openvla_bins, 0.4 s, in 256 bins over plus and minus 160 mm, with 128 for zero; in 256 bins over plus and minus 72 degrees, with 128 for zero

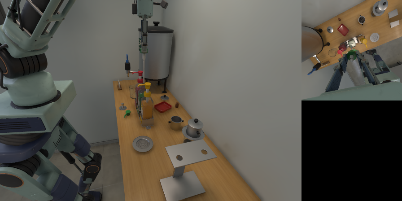R -32 -252 645, -4 85 52, 12 52 -85, 34. Base. Camera 510, 4 -86 -52

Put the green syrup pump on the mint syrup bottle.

127 158 145 128 128 128 40 128 128 128
